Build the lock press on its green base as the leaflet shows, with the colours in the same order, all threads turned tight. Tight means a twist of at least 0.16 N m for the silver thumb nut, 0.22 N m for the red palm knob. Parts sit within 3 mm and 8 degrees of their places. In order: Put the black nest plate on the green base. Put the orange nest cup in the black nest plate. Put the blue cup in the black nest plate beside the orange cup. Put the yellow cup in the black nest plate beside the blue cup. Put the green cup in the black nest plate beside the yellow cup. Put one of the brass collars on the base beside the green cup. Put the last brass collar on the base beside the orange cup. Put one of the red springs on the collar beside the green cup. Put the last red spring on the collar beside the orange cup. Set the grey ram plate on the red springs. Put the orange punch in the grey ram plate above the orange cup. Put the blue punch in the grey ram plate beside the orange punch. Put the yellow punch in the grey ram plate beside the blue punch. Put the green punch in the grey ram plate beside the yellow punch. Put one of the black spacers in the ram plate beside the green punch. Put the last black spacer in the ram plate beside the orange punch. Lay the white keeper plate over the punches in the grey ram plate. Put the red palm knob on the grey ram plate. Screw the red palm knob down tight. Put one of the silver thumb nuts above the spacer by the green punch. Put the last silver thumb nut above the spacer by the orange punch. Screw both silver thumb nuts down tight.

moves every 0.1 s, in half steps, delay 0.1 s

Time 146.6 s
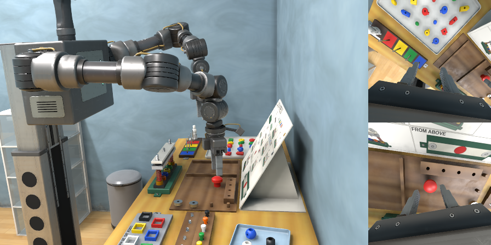C514 R522612531500600500517500401051e483521492 L515583618500600500531500405054e494492671

hold
hold
L500500500
hold
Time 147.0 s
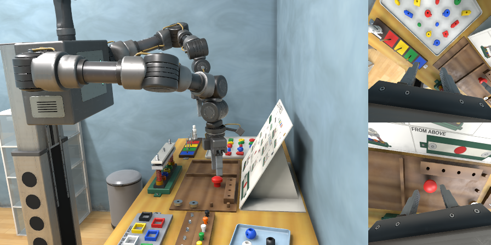C514 R522612531500600500517500401051e483521492 L515583618500600500534500406054e494493671

R500506500
R498516498
R498530498
R498538498
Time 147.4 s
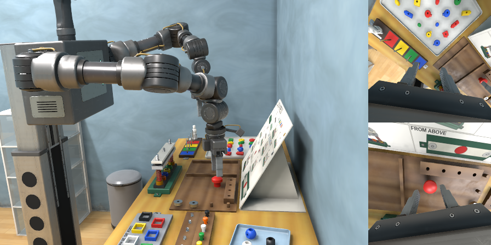C514 R522614531500600500517500401051e482522492 L515583619500600500534500406054e494493671

R500534500
R500524500
hold
R498504498
